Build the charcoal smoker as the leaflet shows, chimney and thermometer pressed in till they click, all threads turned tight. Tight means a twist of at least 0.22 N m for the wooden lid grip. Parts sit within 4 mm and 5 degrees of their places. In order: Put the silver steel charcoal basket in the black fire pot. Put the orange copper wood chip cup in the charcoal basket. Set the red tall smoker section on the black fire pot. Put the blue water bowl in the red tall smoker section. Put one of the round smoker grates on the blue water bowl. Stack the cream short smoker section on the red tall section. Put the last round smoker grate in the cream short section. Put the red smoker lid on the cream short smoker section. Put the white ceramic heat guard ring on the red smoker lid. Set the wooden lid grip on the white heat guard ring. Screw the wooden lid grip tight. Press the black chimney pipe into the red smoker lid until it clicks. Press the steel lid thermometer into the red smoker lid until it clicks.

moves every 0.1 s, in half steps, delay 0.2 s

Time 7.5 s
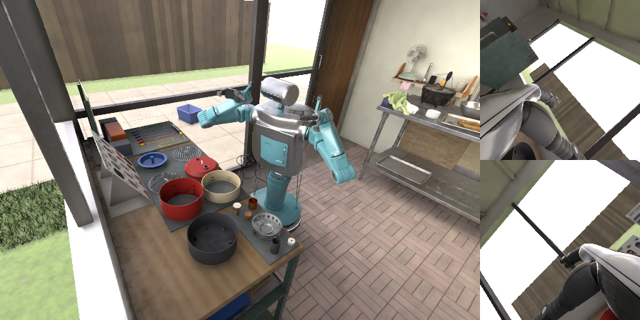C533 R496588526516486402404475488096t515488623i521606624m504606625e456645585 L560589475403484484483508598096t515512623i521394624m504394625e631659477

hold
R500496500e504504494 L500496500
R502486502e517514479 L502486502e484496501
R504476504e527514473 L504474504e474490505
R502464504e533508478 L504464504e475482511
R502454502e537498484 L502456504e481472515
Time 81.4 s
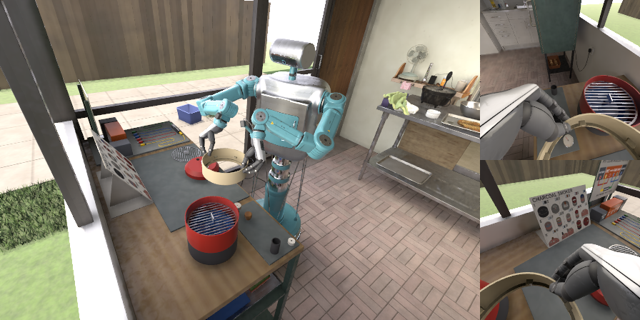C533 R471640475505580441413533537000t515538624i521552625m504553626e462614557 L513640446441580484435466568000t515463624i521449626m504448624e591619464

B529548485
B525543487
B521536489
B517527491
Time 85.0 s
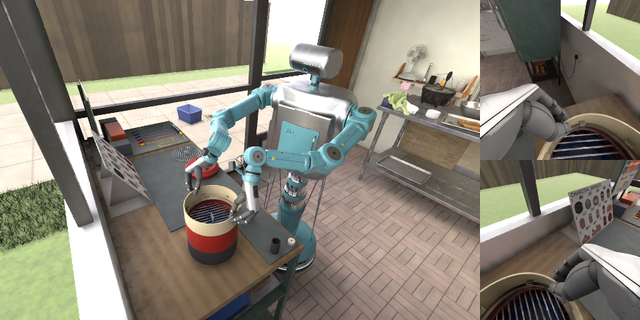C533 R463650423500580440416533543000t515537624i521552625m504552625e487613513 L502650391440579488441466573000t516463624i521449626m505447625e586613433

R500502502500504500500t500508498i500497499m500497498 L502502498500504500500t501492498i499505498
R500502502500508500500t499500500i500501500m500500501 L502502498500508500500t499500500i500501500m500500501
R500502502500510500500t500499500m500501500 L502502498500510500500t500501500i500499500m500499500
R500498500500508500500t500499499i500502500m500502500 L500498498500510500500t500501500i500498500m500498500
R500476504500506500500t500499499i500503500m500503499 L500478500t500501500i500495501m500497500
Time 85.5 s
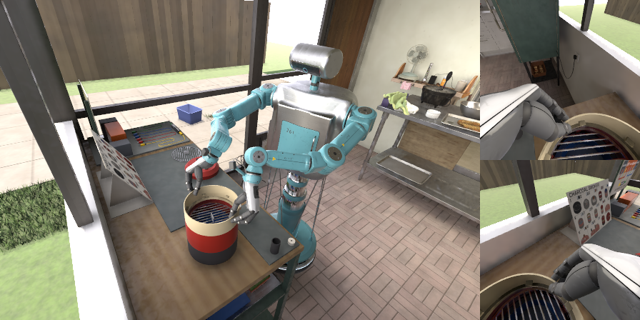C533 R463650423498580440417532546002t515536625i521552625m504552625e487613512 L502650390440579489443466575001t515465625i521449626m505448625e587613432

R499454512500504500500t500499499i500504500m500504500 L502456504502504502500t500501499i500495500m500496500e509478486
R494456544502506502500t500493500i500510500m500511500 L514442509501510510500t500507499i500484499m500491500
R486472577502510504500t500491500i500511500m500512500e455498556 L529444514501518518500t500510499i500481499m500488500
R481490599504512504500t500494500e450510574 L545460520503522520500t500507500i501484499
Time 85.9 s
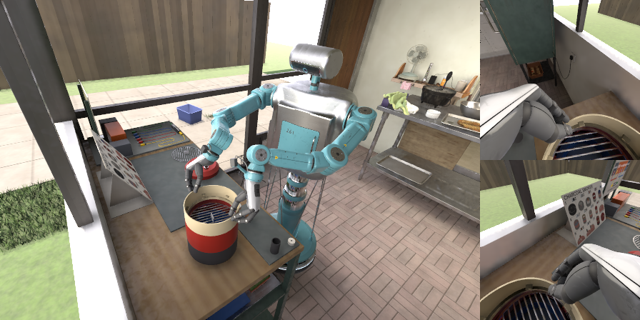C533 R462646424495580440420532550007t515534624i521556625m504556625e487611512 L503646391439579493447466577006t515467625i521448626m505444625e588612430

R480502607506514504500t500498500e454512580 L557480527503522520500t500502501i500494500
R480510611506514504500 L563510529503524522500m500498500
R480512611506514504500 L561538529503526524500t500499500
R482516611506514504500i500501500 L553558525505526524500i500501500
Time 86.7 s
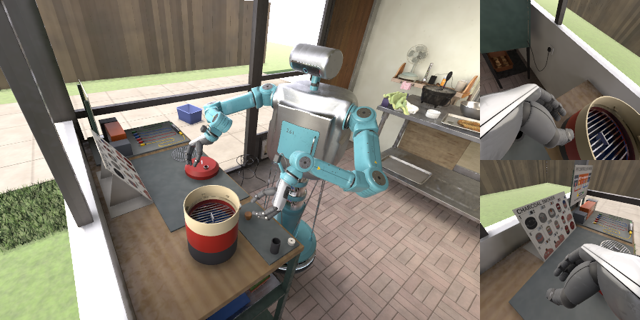C533 R454645467478582447429524566026t515526624i521567625m504567625e471615544 L522646401419557518486453587028t515474624i521432626m505432625e626629419

R480526609506514504500
R480528609506514504500
R480530607506514504500
R479530605506516502500
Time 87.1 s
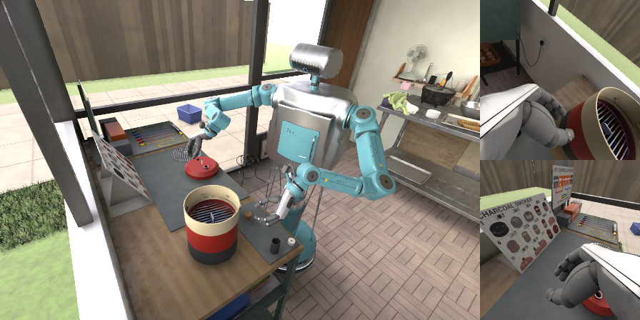C533 R450649487471583451434520573026t515526624i521567625m504567625e470615564 L524653402417550524495451587028t515474624i521432626m505432625e633633420

R481530605506516502500
R481532605506514504500
R481534605506514504500
R481536603506514502500
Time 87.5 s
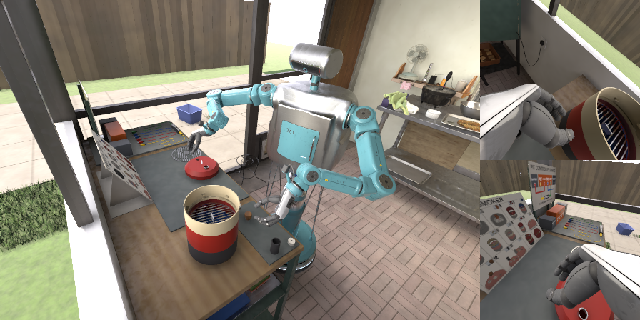C533 R445657513463583459443515581026t515526624i521567625m504567625e472612583 L524653402417550524495451587028t515474624i521432626m505432625e633633420

R481536597506514502500
R488526569506510502500
R494516540504506500500
R495510522502504500500e507498512
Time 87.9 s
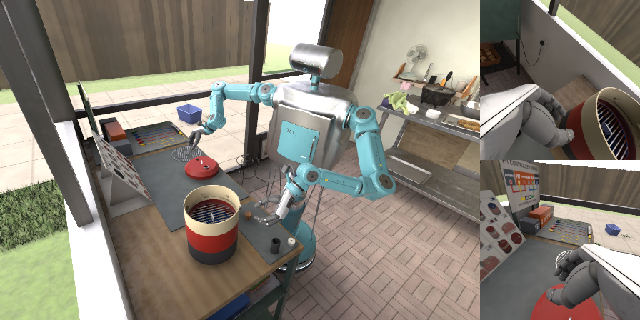C533 R441664535457584466451510587026t515526624i521567625m504567625e477604598 L524653402417550524495451587028t515474624i521432626m505432625e633633420

R495508522502504500500e509504513
R497508522e509508511
R497510522502504502500e507506510
R497510522e507504510
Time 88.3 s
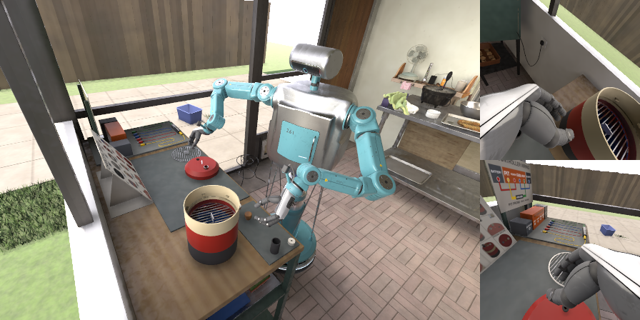C533 R440667542456584469454508589026t515526624i521567625m504567625e479603601 L524653402417550524495451587028t515474624i521432626m505432625e633633420

R495508520e509502515
R497510522502502500500e509504515
R494514530502504500500e523532525
R489524554502508502500e554576547
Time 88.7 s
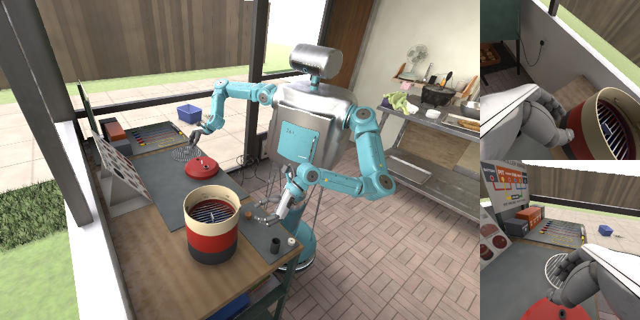C533 R439669546454584471456507589026t515526624i521567625m504567625e481603604 L524653402417550524495451587028t515474624i521432626m505432625e633633420

R484536583504514504500e577594558
R481542599506516504500e587592551
R481548599506514504500e588582539
R483552591506514504500e575562526
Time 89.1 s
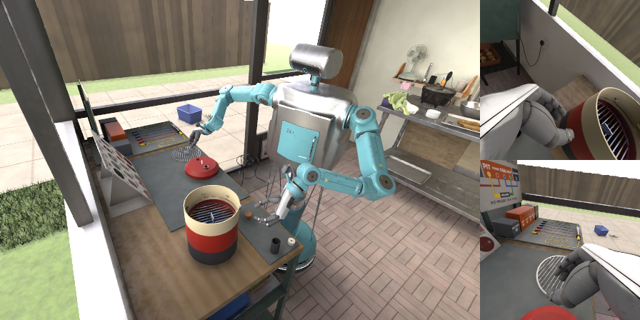C533 R437674557452584475461505592026t515526624i521567625m504567625e491616612 L524653402417550524495451587028t515474624i521432626m505432625e633633420

R486552581506512504500e551538515
R487546561506510502500e534528506
R492540542504508502500e528532497
R497524520e518524497
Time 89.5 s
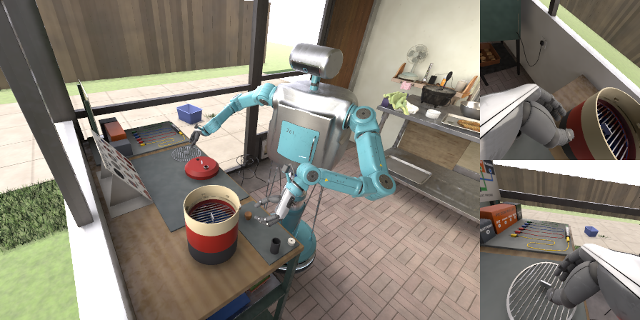C533 R433684577448584483470501595026t515526624i521567625m504567625e506629618 L524652402417550524495451587028t515474624i521432626m505432625e633633420

R500508506
hold
hold
hold
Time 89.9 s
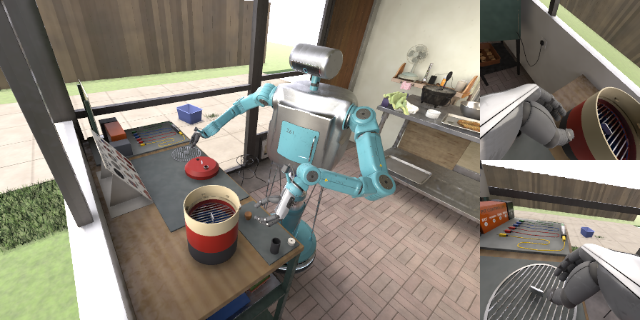C533 R432689583447584487474499596026t515526624i521567625m504567625e510633618 L524653402417551524495451587028t515474624i521432626m505432625e633633420

R486514495
R472528491
R467534488498500500500
R467536488
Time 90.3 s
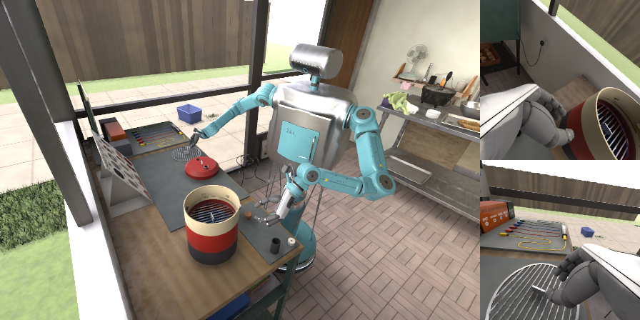C533 R430691583447584487474499596026t515526624i521567625m504567625e509634618 L524653402417550524495451587028t515474624i521432626m505432625e633633420

R470534490
R476528491
R486516495498500498500
hold
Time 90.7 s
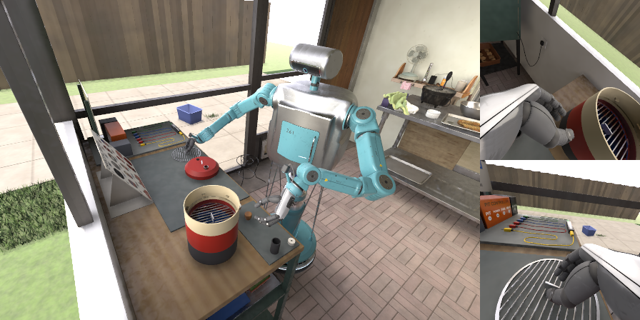C533 R423699580447584486474499596026t515526624i521567625m504567625e505638612 L524653402417551524495451587028t515474624i521432626m505432625e633633420

R500500500500500500500
R500500500
hold
Rt500504500i500497500m500496500
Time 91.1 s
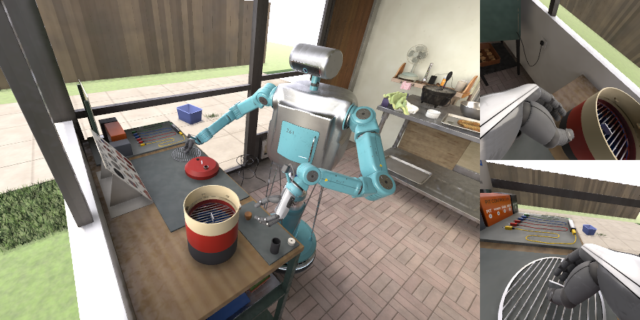C533 R422700580448584486474500596026t515526624i521567625m504567625e504639610 L524653402417550524495451587028t515474624i521432626m505432625e633633420

hold
Rt500504500i500497500m500496500
Rt500504500i500497500m500496500
Ri500497500m500496500
Rt500503500i500496500m500495500
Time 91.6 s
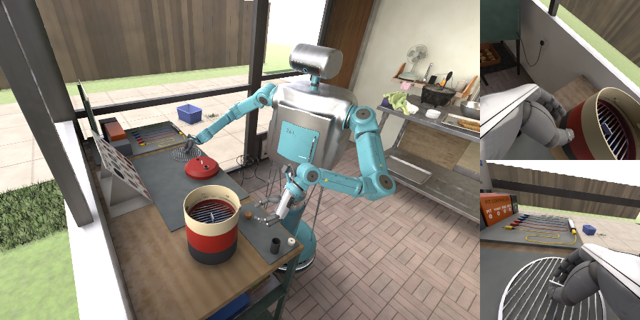C533 R422700580448584486474500597019t515530624i521565625m504564625e504639610 L524653402417550524495451587028t515474624i521432626m505432625e633633420

Rt500504500i500496500m500495500
Ri500496500m500495500
Rt500504500i500496500m500495500
Rt500504500i500496500m500495500
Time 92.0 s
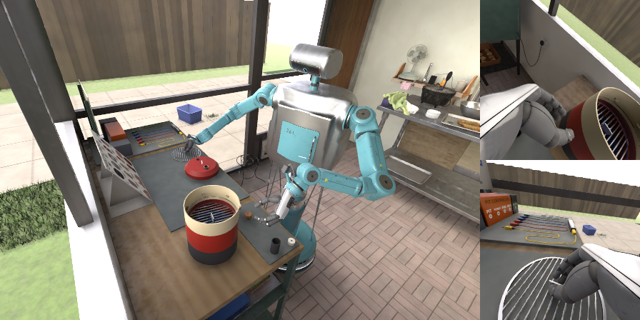C533 R422700580448584486474500596010t516534624i521560625m504558625e504639610 L524653402417550524495451587028t515474624i521432626m505432625e633633420

Rt500499500i500496500m500496500
Ri500496500m500499500
Ri500496501
Rt500504499i500499499m500498499
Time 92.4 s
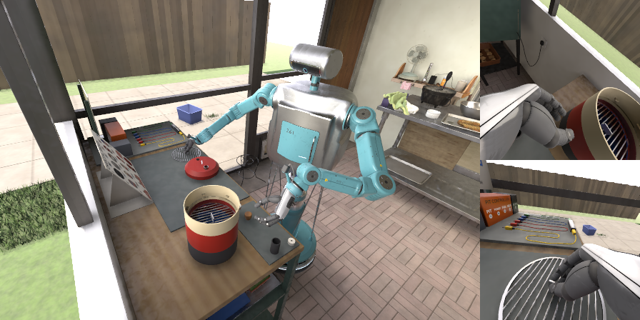C533 R422700580448584486474500596003t516536625i521555625m504553626e504639610 L524653402417550524495451587028t515474624i521432626m505432625e633633420

Rt501511497i499495497m500496498
Rt501517494i499492495m501494497
R500488498t501518494i499491496m501493497e496488506
R500464498500496500500e493476514
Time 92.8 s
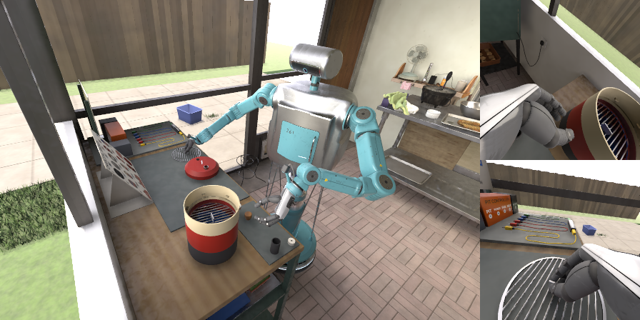C533 R422700580448584486474500596001t516537624i521552625m504552625e504639610 L524653402417550524495451587028t515474624i521432626m505432625e633633420

R499438488500490500500e493466522
R501422472500482500500m500493496e493462524
R502414452500476500500e487460517
R505416436500472500500e482462509
